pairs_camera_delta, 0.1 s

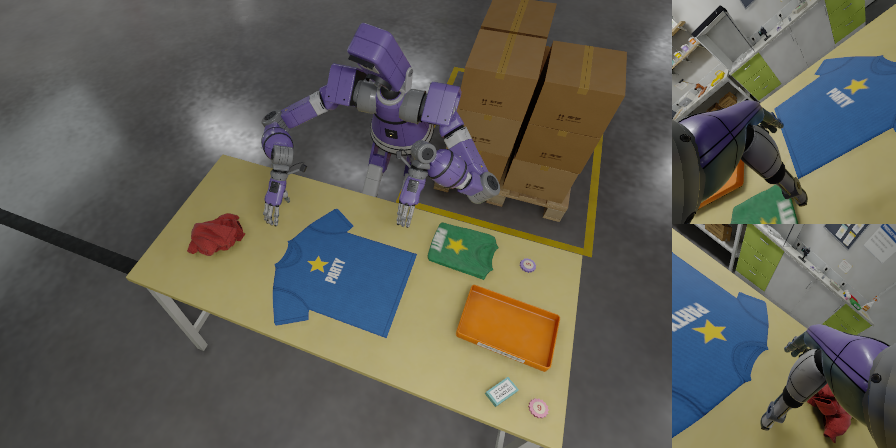R -208 -47 1648, 5 60 80, -38 75 -54, 96, tips 15 -12 123, 21 105 124, 4 106 125, -13 106 122. L 246 -49 1539, 5 59 80, 38 -76 53, 96, tips 15 12 123, 21 -105 124, 4 -106 125, -13 -107 122. Base. Camera 1432, -5 -59 -80

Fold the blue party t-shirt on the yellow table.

R: position x=-2 y=+18 z=-11 grip=-2 thumb thumb_x=+0 thumb_y=+7 thumb_z=+2 index index_x=+0 index_y=-4 index_z=+1 middle middle_x=+0 middle_y=-4 middle_z=+0 ring ring_x=+0 ring_y=-3 ring_z=+0 | L: position x=-7 y=+30 z=-13 rotation rx=+0.0 ry=+0.0 rz=+0.0 grip=-2 thumb thumb_x=+0 thumb_y=-7 thumb_z=+2 index index_x=+0 index_y=+4 index_z=+1 middle middle_x=+0 middle_y=+4 middle_z=+0 ring ring_x=+0 ring_y=+3 ring_z=+0 | base forward=+0 left=+0 turn_left=+0.0
